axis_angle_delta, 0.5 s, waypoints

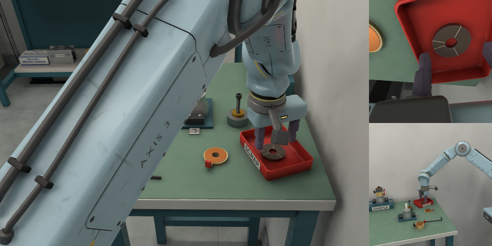R 561 -301 42, -1 0 -100, 34 -94 0, 61. Camera 7 -191 504, 80 6 -60, 5 -100 -4

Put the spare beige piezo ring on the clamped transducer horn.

position: -0.8 10.6 0.9; rotation: 0.00 -0.01 -1.00 16.7; gripper: 7.2
